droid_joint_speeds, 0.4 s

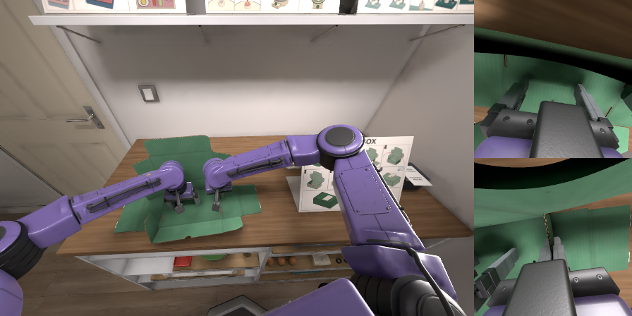R joints 107 26 61 102 -76 -76 108, 523 -78 38, 28 -4 -96, -14 -99 0, 7. L joints 90 26 77 90 -68 -89 81, 532 70 16, 8 -1 -100, -16 -99 0, 93. Torso joints 747. Base. Head -18 43. Camera 127 -25 609, 70 -23 -68, -31 -95 0

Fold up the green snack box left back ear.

[0.01, -0.01, -0.01, 0.00, 0.00, 0.00, 0.01, 0.94, 0.03, 0.08, 0.02, 0.09, -0.01, 0.02, -0.01, 0.00, -0.001, 0.000, 0.000, 0.000, 0.00, 0.00]
